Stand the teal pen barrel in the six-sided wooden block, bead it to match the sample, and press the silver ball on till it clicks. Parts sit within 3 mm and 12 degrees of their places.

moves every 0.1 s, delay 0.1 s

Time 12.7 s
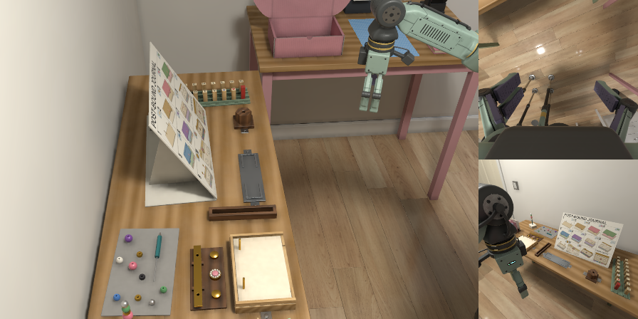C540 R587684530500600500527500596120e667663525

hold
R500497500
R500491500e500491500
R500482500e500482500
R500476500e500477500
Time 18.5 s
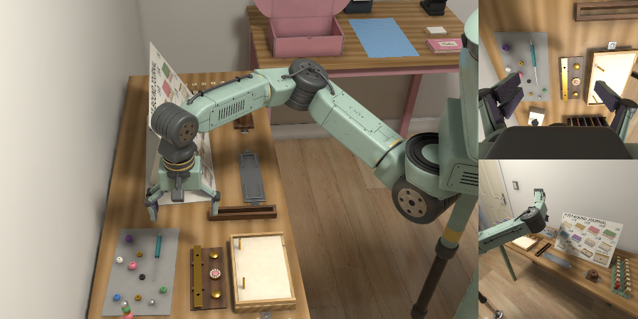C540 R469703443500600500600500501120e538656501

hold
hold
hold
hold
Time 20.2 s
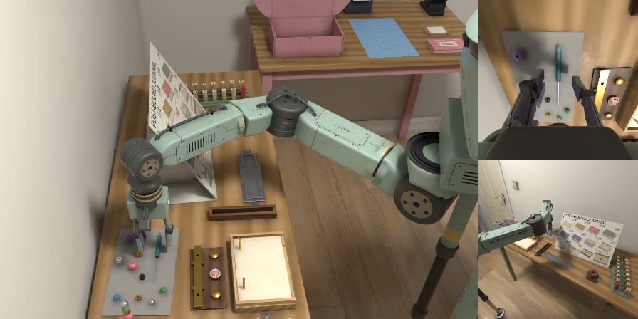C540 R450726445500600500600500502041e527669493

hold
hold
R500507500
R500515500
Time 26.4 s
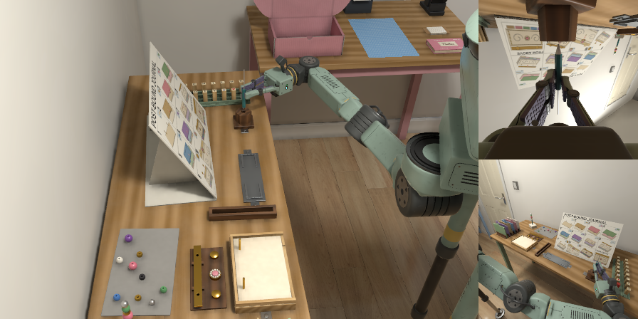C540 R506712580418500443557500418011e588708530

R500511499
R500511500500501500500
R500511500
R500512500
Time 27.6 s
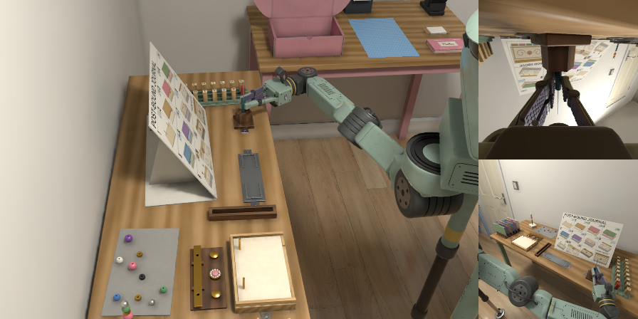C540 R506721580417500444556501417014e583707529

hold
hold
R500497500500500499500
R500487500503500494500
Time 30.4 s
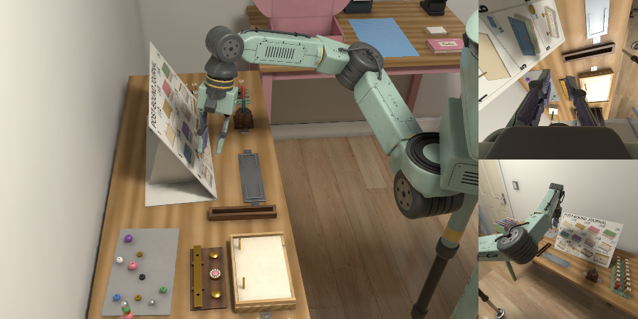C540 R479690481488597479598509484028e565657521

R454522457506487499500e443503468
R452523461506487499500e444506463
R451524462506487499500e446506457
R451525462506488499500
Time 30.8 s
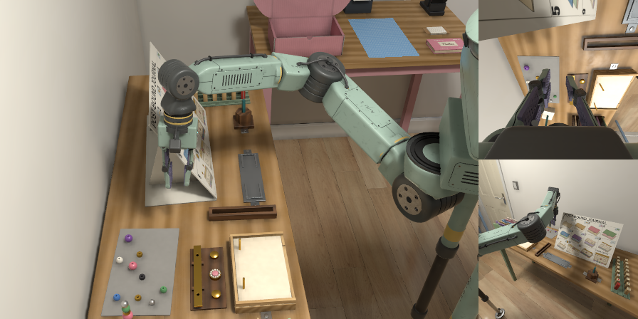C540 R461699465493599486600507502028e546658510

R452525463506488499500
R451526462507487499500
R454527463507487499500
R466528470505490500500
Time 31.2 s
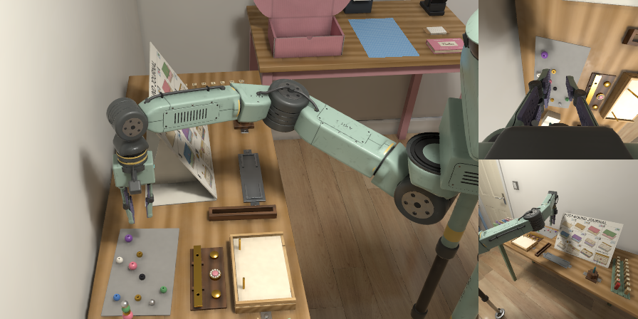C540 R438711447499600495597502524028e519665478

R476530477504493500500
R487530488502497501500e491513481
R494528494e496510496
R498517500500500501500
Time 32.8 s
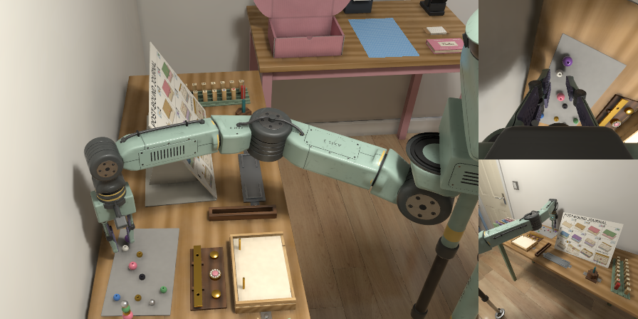C540 R431726447500600500591500541028e517672475

hold
hold
hold
R500507500
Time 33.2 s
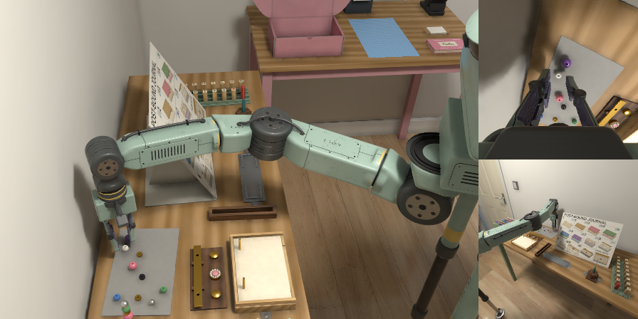C540 R431726447500600500591500541028e517672475

R500513500
R500516501
R500513501
R500510500
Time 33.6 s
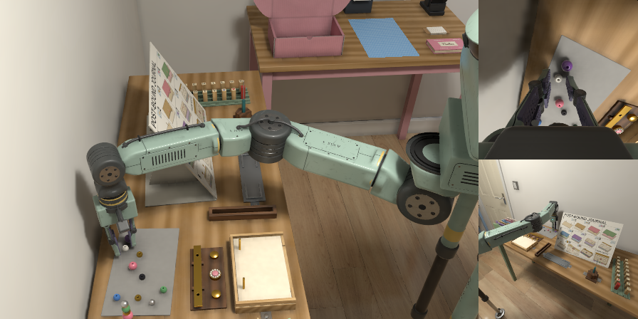C540 R431731447500600500591500541028e517674476

R500506500
R500503500
hold
R500500500500500500483
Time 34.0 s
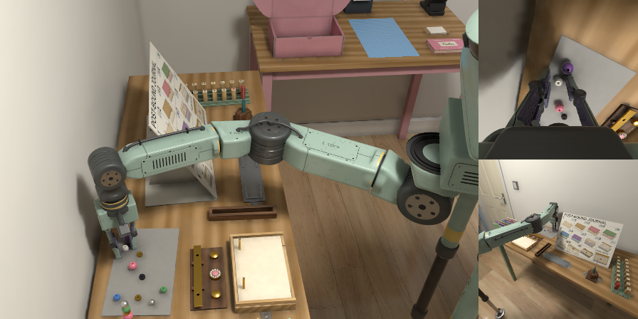C540 R431734447500600500591500541028e517676476

hold
hold
hold
hold
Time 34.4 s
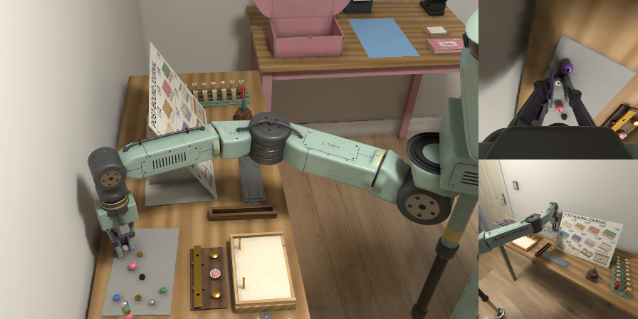C540 R431734447500600500591500541014e517676476

hold
hold
R500500500500500500496
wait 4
R500486500e499490497
R502472502e501484499
R512462510500499500500e508480513
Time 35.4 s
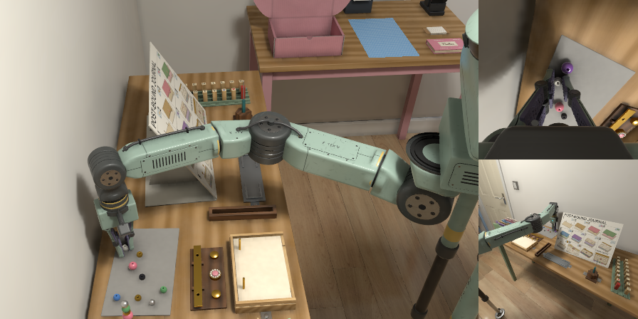C540 R431732447500600500591500541014e517674476

R524461519e518477530
R540470527499499499500e530479548
R553482530499498499500e538485557
R560488531e546488558
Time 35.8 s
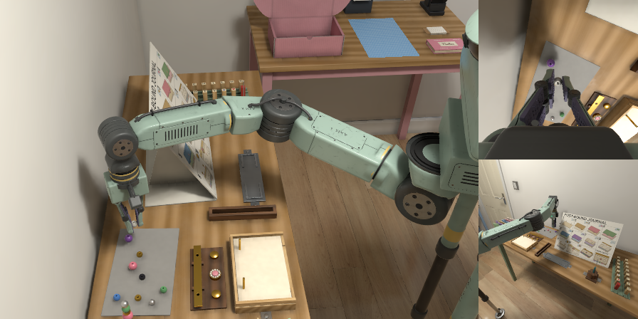C540 R444716455499600500591501542014e529664495

R560490529500498499500e547490550
R560490529500498498500e548492543
R560490531500498498500e552492539
R559489535499498498500e555494535
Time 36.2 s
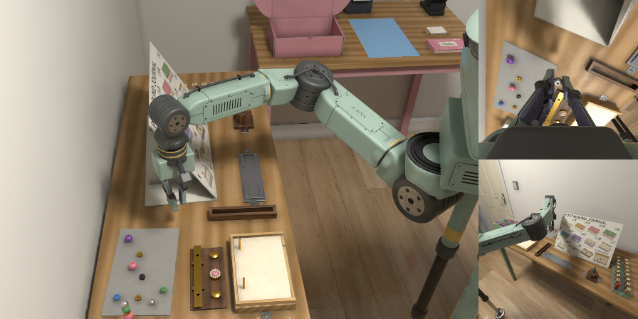C540 R466712466499600501589501545014e545660510

R556489538499498499500e557496531
R551488544500498499500e556499526
R544487549500498498500e554500521
R534488556500498498500e547501515
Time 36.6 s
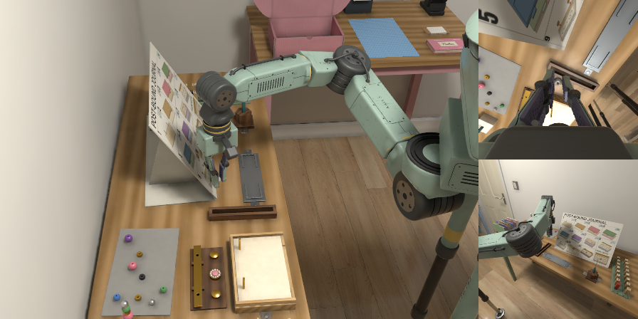C540 R489707482499600500588501547014e569659523

R524488561500497499500e539503511
R514488564e528504507
R506488566500498500500e517503504
R498489566501498500500e505501501
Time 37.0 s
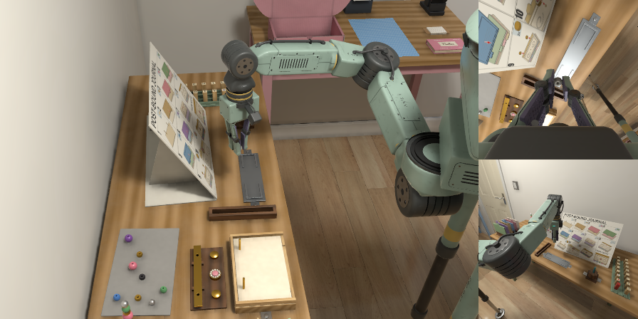C540 R500701507500600499586501550014e586660528

R493489566501498500500e495499499
R490490566501498500500e486498497
R489490566501498500500e480497495
R488490565502498500500e474496493
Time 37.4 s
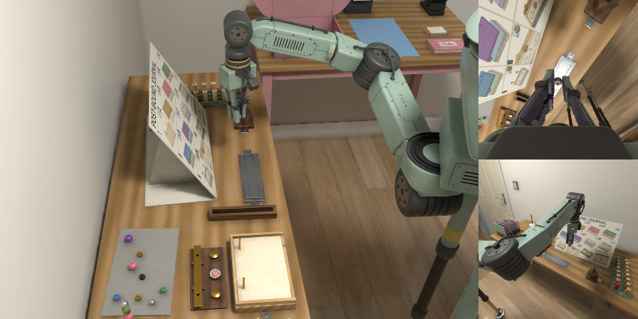C540 R499696536500600499585501553014e585660528

R490490564502498500500e468495490
R495492559e468496489
R501495552502499501500e472498490
R506498540e482499493
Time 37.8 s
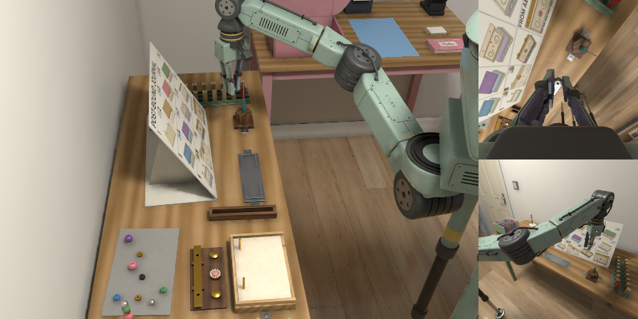C540 R495692563500600498583501555014e572659524

R511500533e487498496
R512502527
R511503522
R506503513
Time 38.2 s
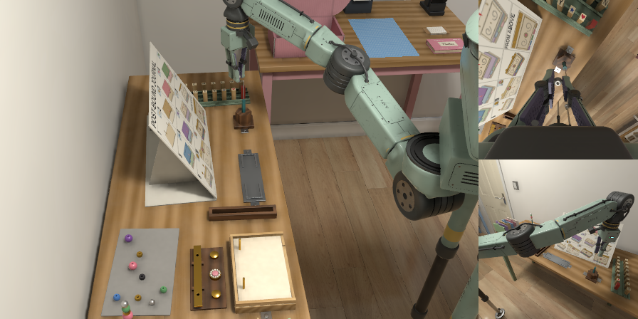C540 R500692579500600500583500556014e565659522

hold
R500500500
hold
hold
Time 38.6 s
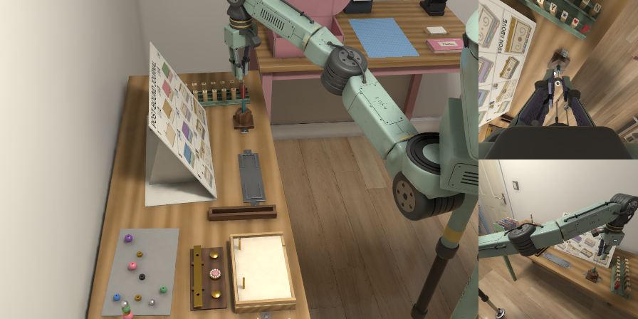C540 R501693581500600500583500556014e565659522

hold
hold
R504501495
R507502490
R507504492
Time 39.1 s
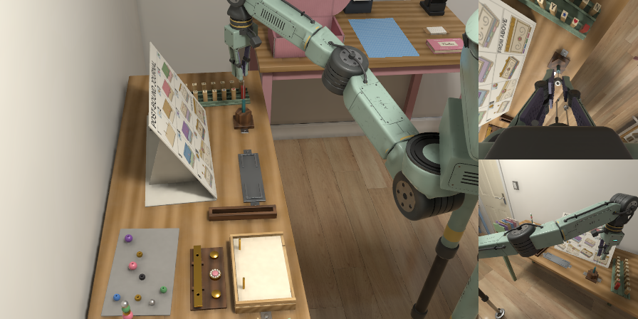C540 R502693580500600501583500556014e567659523

R503505497
R500506499
R499506499
R500504500
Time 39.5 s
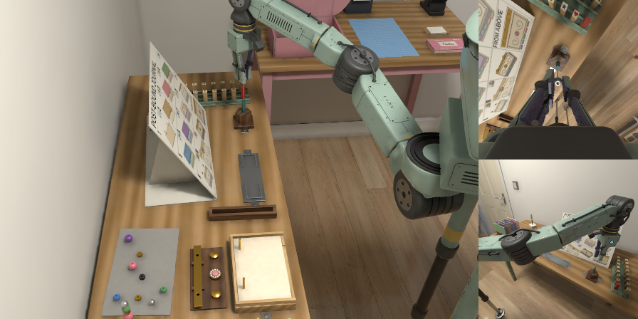C540 R503695578500600500583500556014e573660525

hold
hold
hold
R500510500
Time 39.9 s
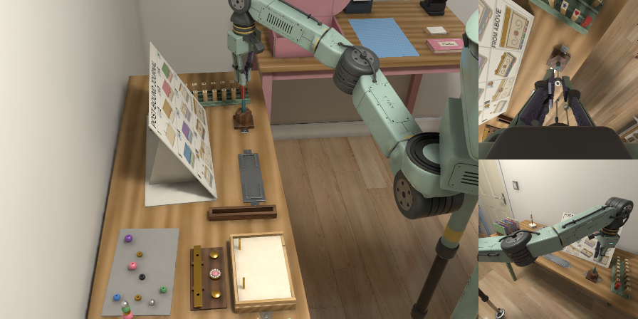C540 R503696578500600500583500556014e573661525

R500522500
R501529501
R501529501
R500525500e505510505
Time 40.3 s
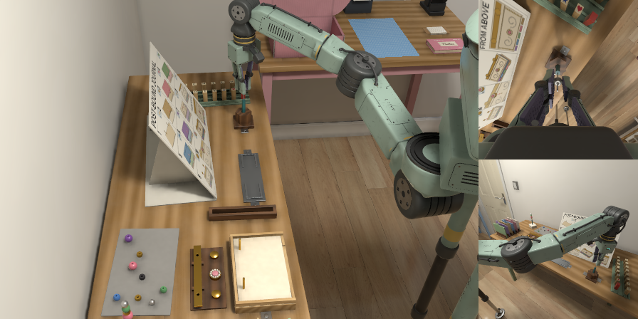C540 R504707578500600500583500556014e576667528

R500519501500500500510e503506503
R500510501500500500509
hold
hold
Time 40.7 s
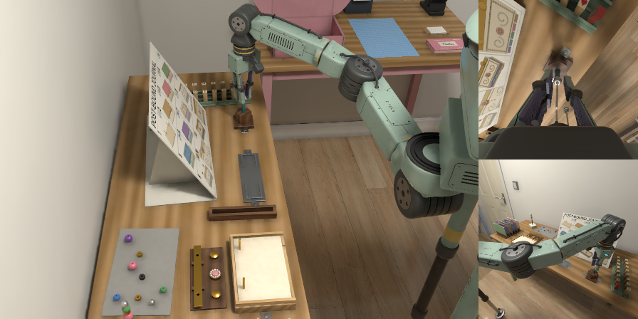C540 R504712578500600500583500556023e577668529

hold
hold
R500486500
R500471500
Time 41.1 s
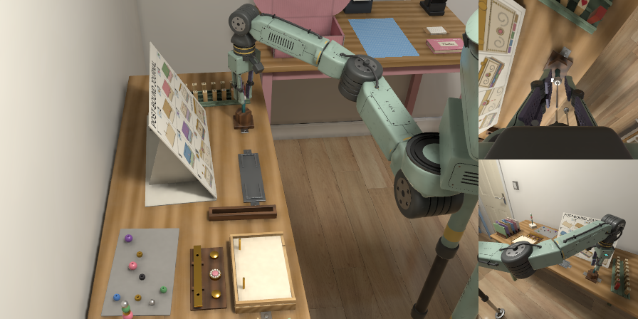C540 R504712578500600500583500556023e577668529

R500457499
R500452496500500500503
R496462477500502500500e499478495
R494480456500504499500e518486501
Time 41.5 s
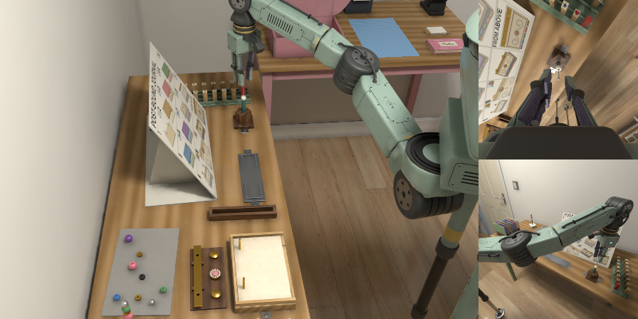C540 R503693576499600500583500555026e573661526

R496494442500505499500e527495506
R498500436499506500500e528499506
R500502434499506500500e522500505
R500502431499506500500e517498503
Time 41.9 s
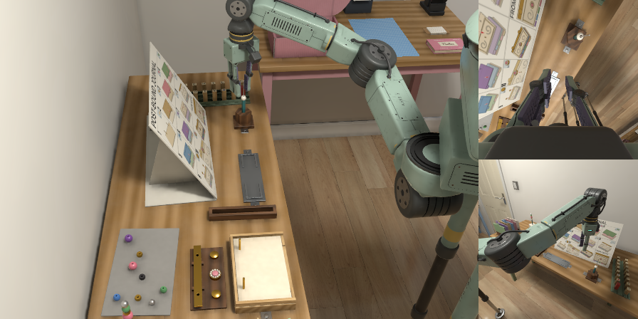C540 R501691552500600501587500549026e583657527

R499503432499507500500e510498501
R497504432498507500500e502497499
R494506434498506500500e493495497
R489507434499506500500
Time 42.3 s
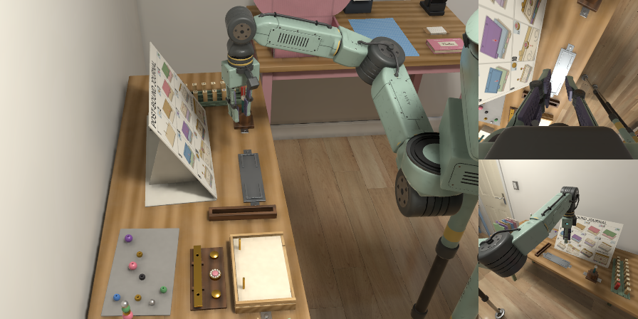C540 R500692523500600501591500540026e588656527

R483508435499507500500
R477510438499507500500e467497491
R470513442499507500500e460494486
R465514445499506500500e456497483
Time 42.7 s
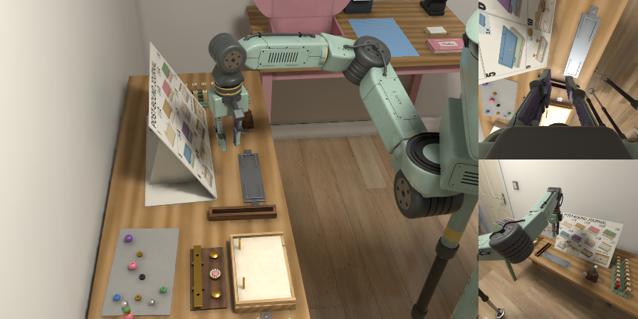C540 R492695496500600501595500531026e578654524

R460515448499506500500e451501479
R457516453499506500500e451504476
R454517455499506501500e450506472
R452518457500506501500e451508468
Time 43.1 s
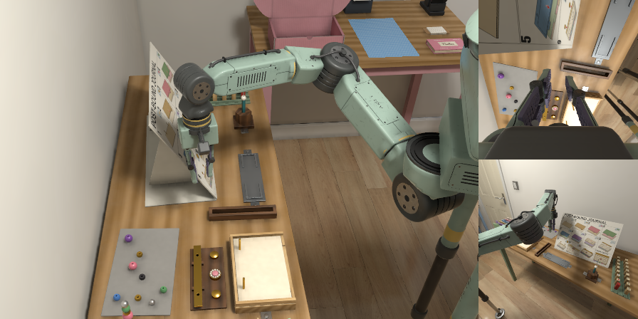C540 R474702474501600500597499522026e557653515

R452519459500506501500e452510464
R451519459500506501500e455512460
R451519460500506501500e457514456
R454521460500505501500e460516453
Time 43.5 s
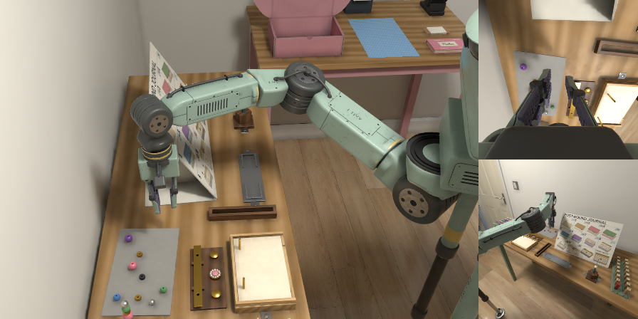C540 R451711454501600500599499512026e531659494

R465525467500504501500e472516463
R478528477500503502500
R488529487500502502500
R494528494
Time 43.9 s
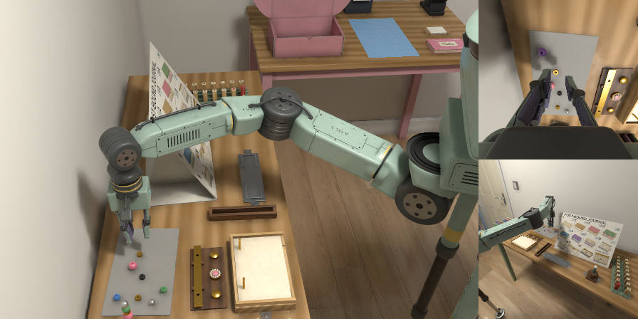C540 R440722443501600500600499507026e521666482

R498517498
hold
hold
hold
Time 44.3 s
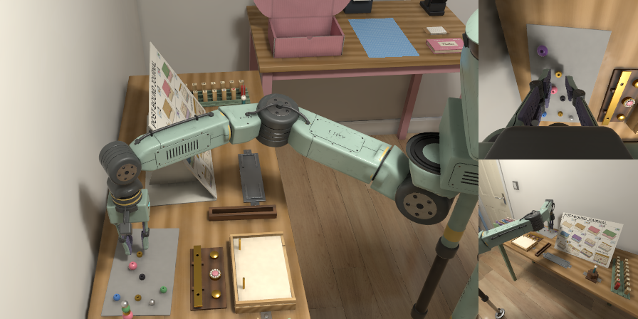C540 R440726443500600500600500507026e521668483

hold
R500507501
R501513501
R501516501
R500514500
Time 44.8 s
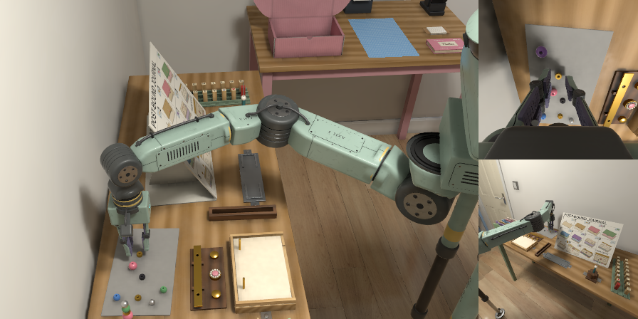C540 R440729443500600500600500507026e521669483

R500510500
R500506500e500500500
R500503501e499498499
hold
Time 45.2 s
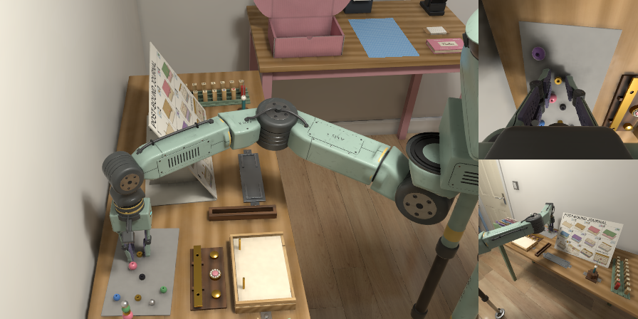C540 R440734443500600500600500507026e521671484

hold
R500500500500500500484
hold
hold
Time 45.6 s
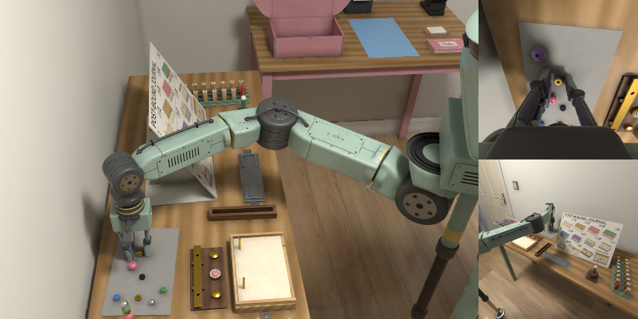C540 R440734443500600500600500507019e521671484

hold
hold
hold
R500500500500500500496
R500500500500500500505
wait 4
R500487500
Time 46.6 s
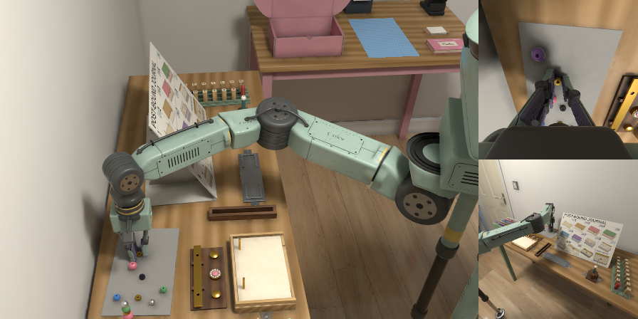C540 R440734443500600500600500507013e521671484

R501473502
R507463510500499500500
R516461520500498500500e515478518
R529465530500496500500e526476532
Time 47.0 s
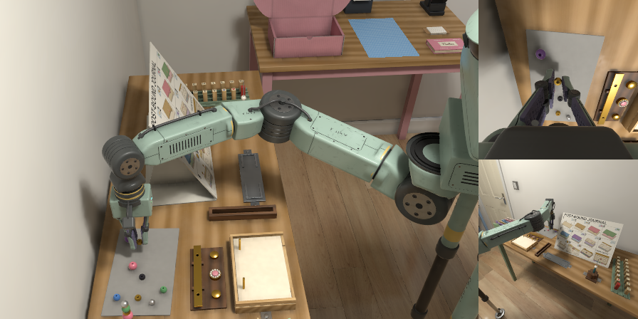C540 R442722446500600500600500508013e522667485

R540474536500494499500e535481541
R546480539499494499500e540486544
R548481540499494499500e544488542
R547481539500494498500e545488536
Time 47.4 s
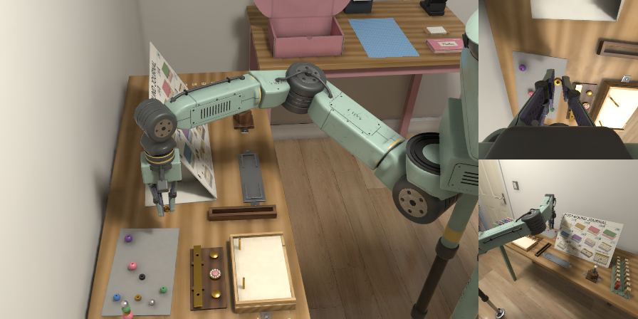C540 R462709463499600500598502517013e542657506

R546482539500494498500e545491532
R544483542500494499500e547493529
R542483545500494499500e547496526
R539484548500493499500e545498522
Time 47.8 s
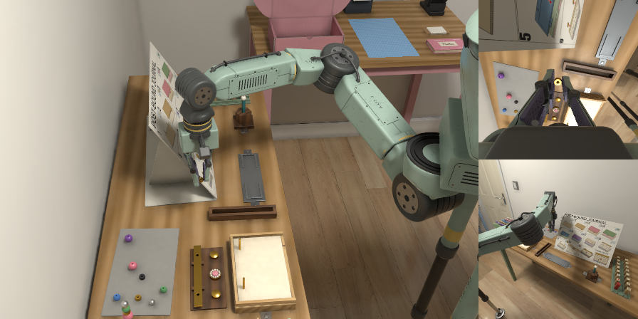C540 R479703479499600500597501525013e557654516

R534485551500493499500e543500518
R528488555500494499500e537503514
R522489559500493499500e532504511
R515491561500493499500e523505508
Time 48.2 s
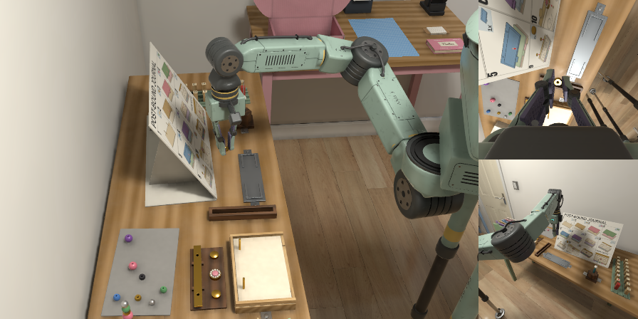C540 R493696504499600500593501536013e580654525

R510493563501493499500e515505505
R504495562501494500500e506505503
R500497565501494500500e499504501
R497498564500494500500e491503499
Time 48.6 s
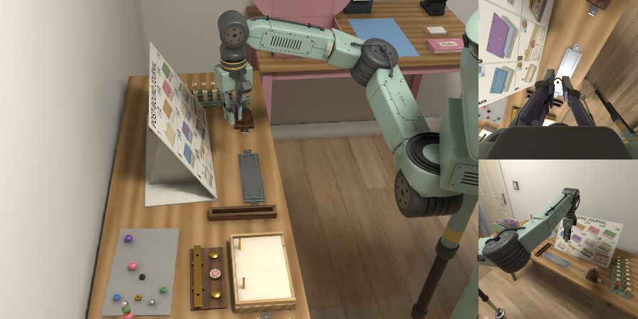C540 R496693531500600499590500545013e583657527

R496498564501494500500e485503498
R496497563501494500500e480501495
R497497563501493500500e475501492
R501499554502494501500e477502494
